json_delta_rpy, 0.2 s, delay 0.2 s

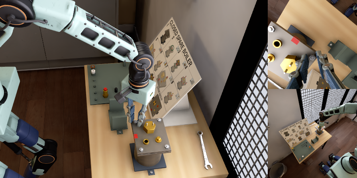R 550 -68 938, 0 0 -100, -83 55 0, 22. Base. Camera 458 -718 1735, 8 71 -70, 100 -7 5

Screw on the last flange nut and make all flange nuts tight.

{"arm": {"position": {"x": -0.1, "y": 0.3, "z": 0.6}, "rotation": {"roll": 0.0, "pitch": 0.0, "yaw": 23.4}}}
